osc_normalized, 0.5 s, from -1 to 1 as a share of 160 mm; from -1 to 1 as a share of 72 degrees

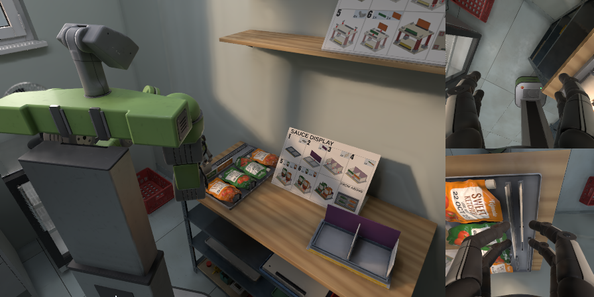R 524 -94 124, 19 -13 -97, 51 86 -1, 30, tips 18 -23 146, 18 23 146, -18 24 147, -18 -23 146. L 612 174 185, 0 0 -100, 0 -100 0, 126, tips 18 74 147, 18 -74 147, -18 -74 147, -18 74 147. Base. Camera -556 -487 931, 81 21 -54, 22 -97 -5

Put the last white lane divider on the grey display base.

[0.013, 0.035, -0.021, 0.000, 0.000, 0.000, 0.52, 0.000, 0.000, 0.000, 0.000, 0.000, 0.000, 0.000, 0.000, 0.000, 0.000, 0.000, 0.000, -0.002, -0.002, 0.002, 0.000, 0.000, 0.000, -1.00, 0.000, 0.000, 0.000, 0.000, 0.000, 0.000, 0.000, 0.000, 0.000, 0.000, 0.000, 0.000, 0.000, 0.000, 0.000]
